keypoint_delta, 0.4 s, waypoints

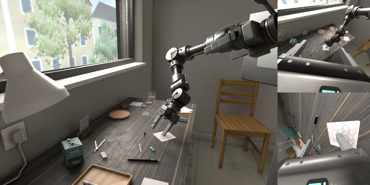R 102 420 808, -58 76 -28, 68 65 34, 79. L 252 22 529, -47 41 78, 88 15 45, 110. Camera 461, 0 26 97, 100 1 0

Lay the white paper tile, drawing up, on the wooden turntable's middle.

R559502476498499500506504502 L500500500
